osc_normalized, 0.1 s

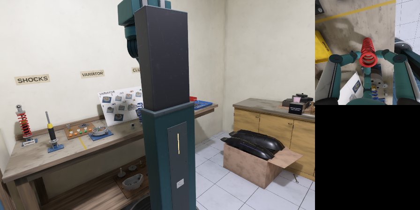R 429 -517 939, 0 0 -100, -74 67 0, 40, tips 0 -26 152, 26 15 152, -24 14 152. Base. Camera -648 431 1233, 79 -56 -25, -59 -80 -8

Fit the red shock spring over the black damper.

[0.000, 0.000, 0.000, 0.000, 0.000, 0.000, 0.68, 0.000, 0.000, 0.000, 0.000, 0.000, 0.000, 0.000, 0.000, 0.000, 0.000, 0.000, 0.000]
